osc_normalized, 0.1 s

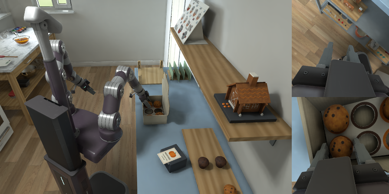R 563 -146 43, 31 -37 -87, -82 -57 -5, 66. L 365 254 137, 52 -24 -82, -43 -90 -1, 38. Base. Camera -525 -769 997, 70 42 -58, 52 -86 0

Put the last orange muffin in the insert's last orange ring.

[0.000, -0.001, 0.054, 0.000, 0.000, 0.000, -0.41, 0.000, 0.000, 0.000, 0.000, 0.000, 0.000, 0.19, 0.000, 0.000, 0.000]
